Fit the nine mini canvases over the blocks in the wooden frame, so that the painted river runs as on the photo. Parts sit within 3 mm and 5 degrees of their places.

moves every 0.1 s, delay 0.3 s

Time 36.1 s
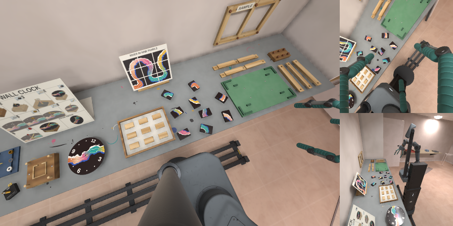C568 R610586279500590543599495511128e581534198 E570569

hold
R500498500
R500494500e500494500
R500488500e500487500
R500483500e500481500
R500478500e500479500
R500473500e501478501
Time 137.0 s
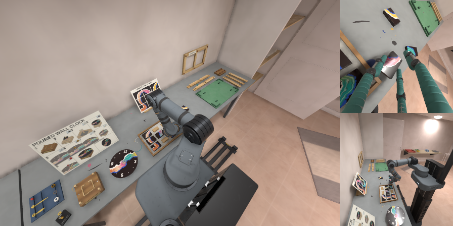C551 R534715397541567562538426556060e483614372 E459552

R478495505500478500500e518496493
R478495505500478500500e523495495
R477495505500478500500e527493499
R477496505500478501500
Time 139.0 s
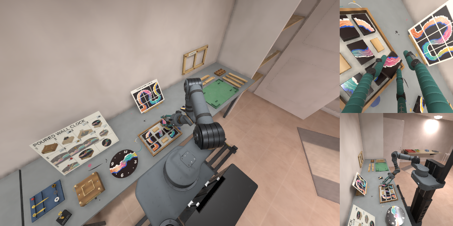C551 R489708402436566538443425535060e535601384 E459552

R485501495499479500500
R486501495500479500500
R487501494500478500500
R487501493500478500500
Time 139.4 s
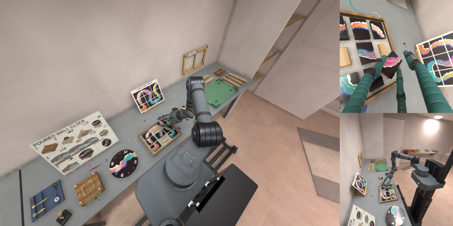C551 R483709400427566516435425515060e537601386 E459552

R487502492500478500500
R487503492500478500500
R488504492500479500500
R488504492500479500500
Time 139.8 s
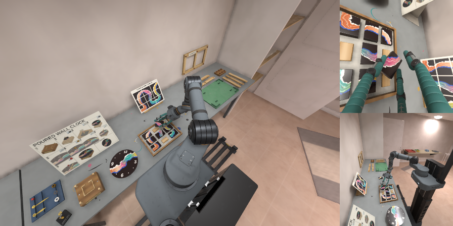C551 R477709398426566492434425493060e532603390 E459552

R488505492500478500500
R489507492500479500500
R490508493500481500500
R492509494501484500500
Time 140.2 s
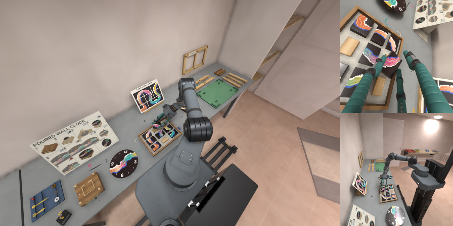C551 R472711395432566468440425472060e524609393 E459552

R494510495501489500500
R496510497500494500500
R498506499500497500500
hold
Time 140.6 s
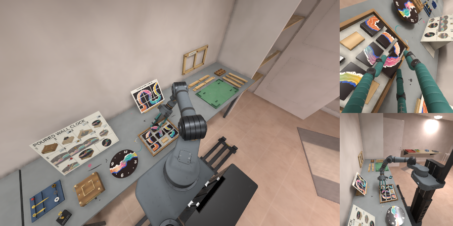C551 R469715392442567453448425459060e516617393 E459552

hold
hold
R503503502
R505506504501501501500
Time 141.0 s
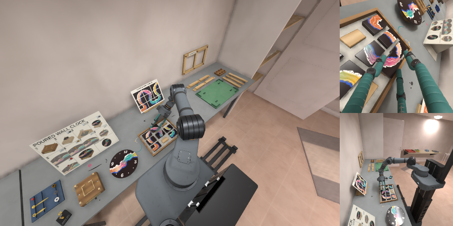C551 R468717392443567452449425457060e515619393 E459552

R504509503
R502509501
R500509499
R499508500500500499500
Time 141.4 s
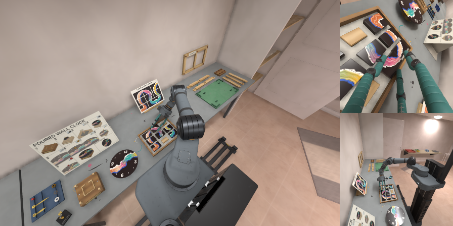C551 R470719393442566453449425457060e516622393 E459552

R500506501
R500505500
hold
hold
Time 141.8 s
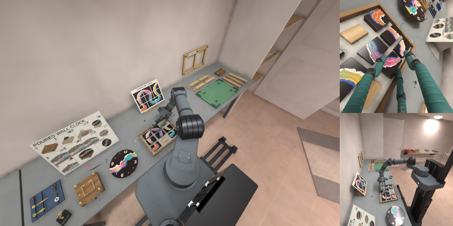C551 R470722392443567453449426457060e516626393 E459552

R500501500500500500510
hold
hold
hold
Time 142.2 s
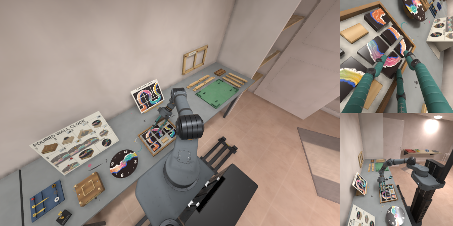C551 R470723393442567453449426457061e516626393 E459552

R501499501
R504495503500500500492
R507490507
R512483511500503500500
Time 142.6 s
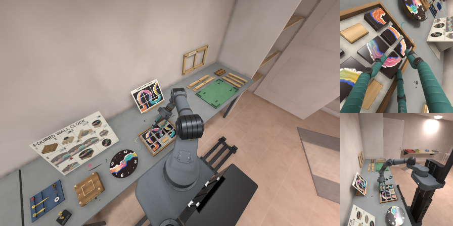C551 R470723393442567453449425457069e516626393 E459552

R517478514500507500500
R523480518500512501500
R527485521500516501500
R530489523499518500500
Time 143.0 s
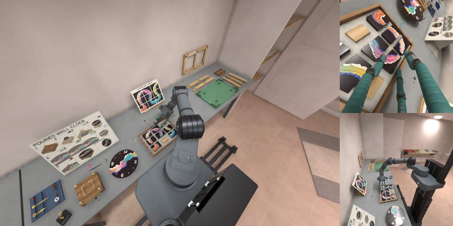C551 R475716397440567456447426460062e521620394 E459552

R530492524499518500500
R529494523499518501500
R529495524500518501500
R530497524500518500500
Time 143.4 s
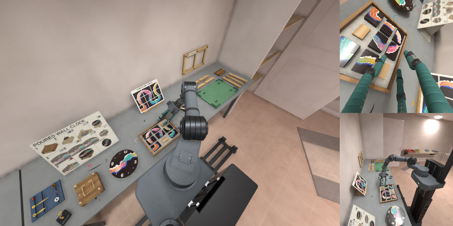C551 R487711406431566472439425475062e535614393 E459552

R529498523500518500500
R529498524500518500500
R529498524500518500500
R530499524500518500500
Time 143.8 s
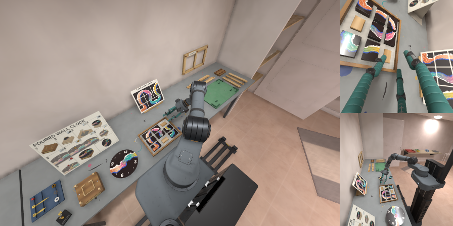C551 R500709416425566491435425492062e547612390 E459552

R530500523500518500500
R530501523500518500500
R530501524500519500500
R529501524500518501500
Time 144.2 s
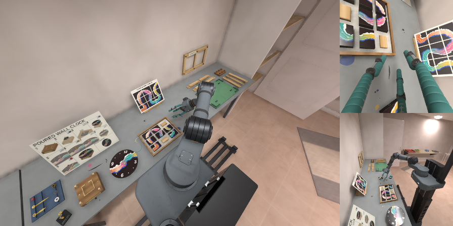C551 R513709426425565511435424510062e557612387 E459552

R530502524501518500500
R530503524501518500500
R530504523500518500500
R527505521500517500500
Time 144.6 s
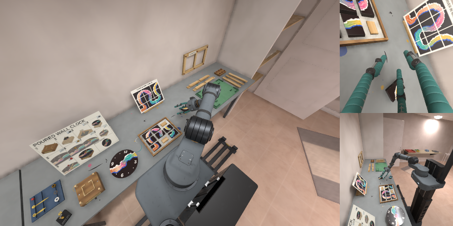C551 R526709436430565531441424527062e563612384 E459552

R523505518500514500500
R517506514500511500500
R511507510501507499500
R506505505501504499500
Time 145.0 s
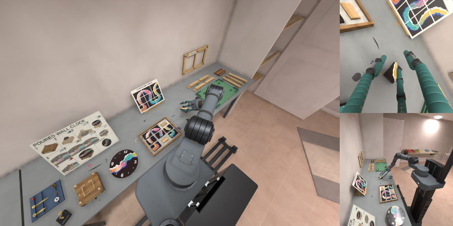C551 R538711445440564547450423540062e567614382 E459552

hold
hold
hold
R503511509500500500511
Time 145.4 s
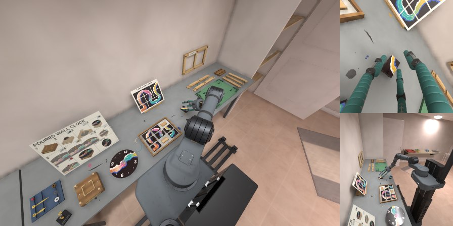C551 R541713448443564552452423543062e567616382 E459552

R506522517
R503524514
R499519508500500500500
R496512504
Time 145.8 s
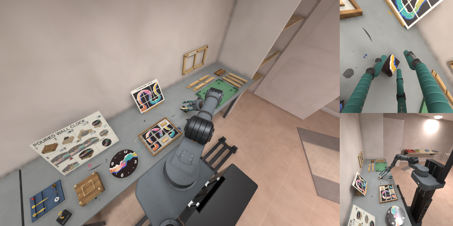C551 R542719452443564551452424543069e567624381 E459552

R497508502
R499505502
hold
hold
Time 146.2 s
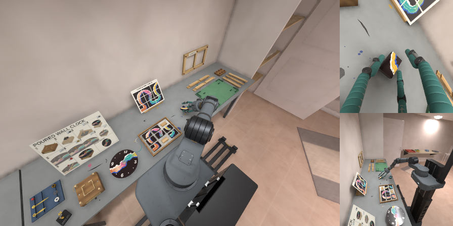C551 R541723453443564551452423543073e564634379 E459552

hold
R500500500500500500484
R499500501
hold
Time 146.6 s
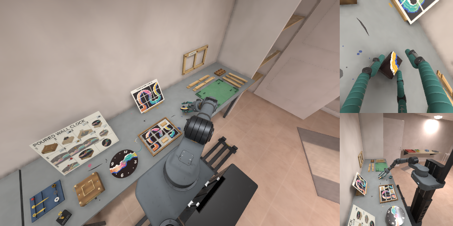C551 R541724454443564551452423543073e564635379 E459552

hold
hold
R500499500
R500492500
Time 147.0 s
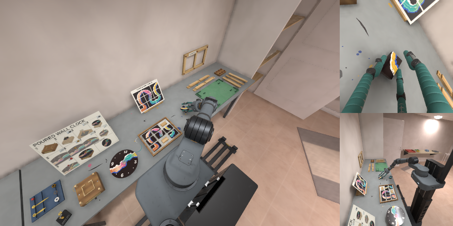C551 R541724454443564551452423543060e563635379 E459552

R499484499500502500507
R494480496500505500500e506460508
R489482491500509500500e502458506
R487483486500512500500
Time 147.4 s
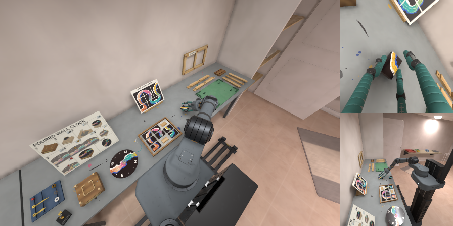C551 R541721454444564552453423544060e564629381 E459552

R483486483500515501500
R478489482499518501500
R478492482499519500500
R480494482499519500500
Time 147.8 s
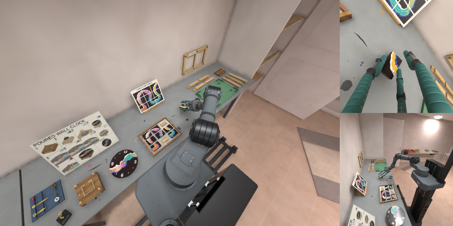C551 R535713449454564562462423551060e562611384 E459552

R481496482500519500500
R481496482500520499500
R480497482500520499500
R479498483500520500500
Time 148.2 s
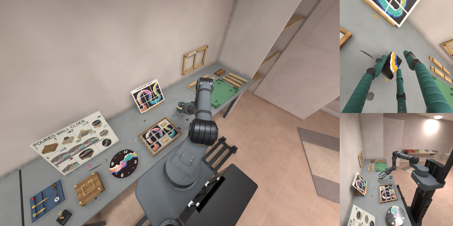C551 R526710441472564572478423560060e546604389 E459552

R479498483500520500500
R479499483500520499500
R479499483501521499500
R478500483501521500500
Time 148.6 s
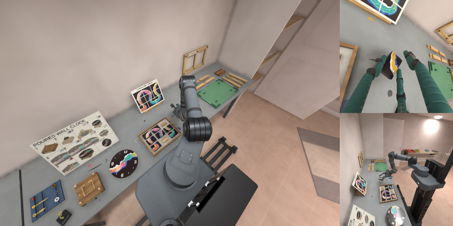C551 R518708433494565576496424565060e520604393 E459552

R478500483501521500500
R479501482501520500500
R478502482501520500500
R478503482500521500500
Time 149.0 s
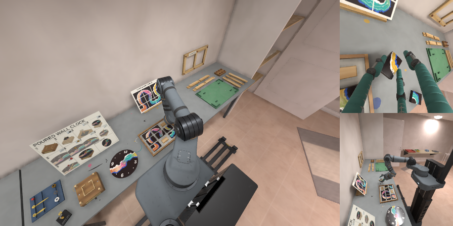C551 R509708426517565574514424563060e488605389 E459552

R477504483500521500500
R477505482500520500500
R478507482501520500500
R480509483501519500500
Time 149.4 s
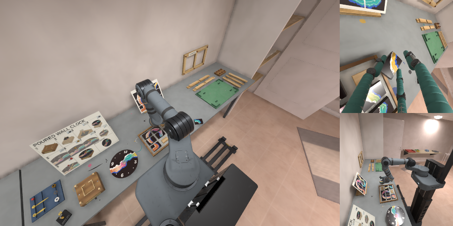C551 R500709418538564566532423556060e463604380 E459552

R482510485500516501500
R486511488499512501500
R492513492500508500500
R496511496500505500500
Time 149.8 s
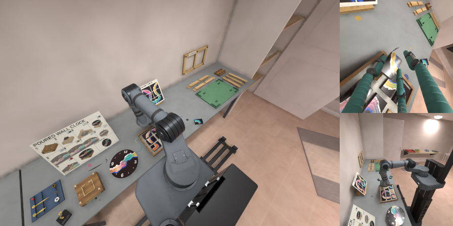C551 R492712411555564554546423545060e449606373 E459552

R498505498
hold
hold
hold
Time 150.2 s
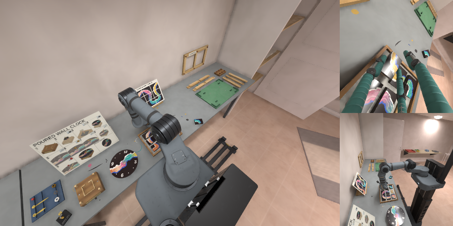C551 R489717409559564549549423541060e446610371 E459552

hold
R499504500501500501500
R498507499
R499509499
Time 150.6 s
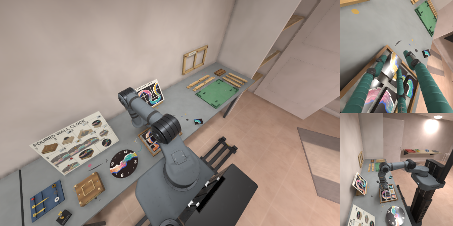C551 R489716409559564549550424541060e446610372 E459552

R499510499
R500509500
R500507500
R500506501
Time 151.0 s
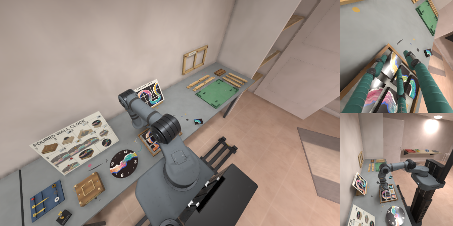C551 R488720408559564549550423540060e446614371 E459552

R500505500
R500503500
hold
hold
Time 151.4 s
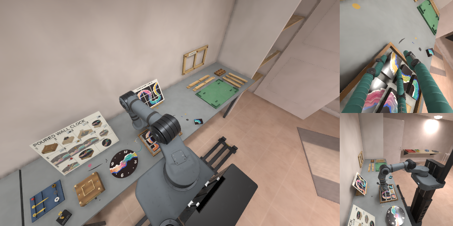C551 R488723408558564549550424540060e446616371 E459552

R500500500500500500510
hold
hold
hold
R498498498
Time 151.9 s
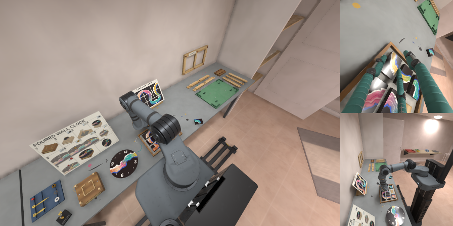C551 R488723408558564549550424540061e446617371 E459552

R494494495500500500492
R496487494
R503479496500502501500
R518477500500505501500
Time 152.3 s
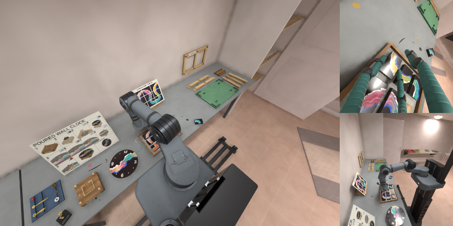C551 R488722408558564549550424540069e445616370 E459552

R536481505499508500500
R548486508499510500500
R551490508499511501500
R551492508499511501500
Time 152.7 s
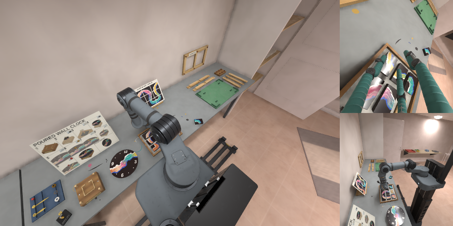C551 R492714407560565547553424538062e449606374 E459552

R551495507499511500500
R551497507500511500500
R551498508500511501500
R551499508500511501500
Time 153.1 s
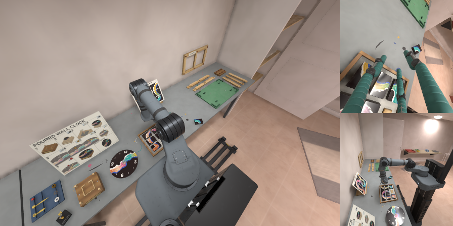C551 R514710410565567535559426531062e468601385 E459552

R550500508500511501500
R550502508500510500500
R550503508499510500500
R547504507499510501500
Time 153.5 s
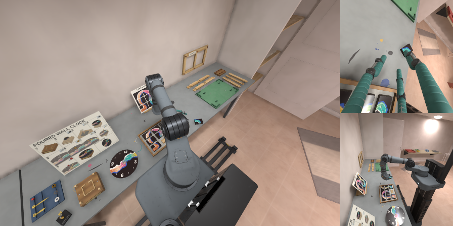C551 R536709413570568524565427521062e488600393 E459552

R542505507500509501500
R533506505501507501500
R522507504501505500500
R513506502
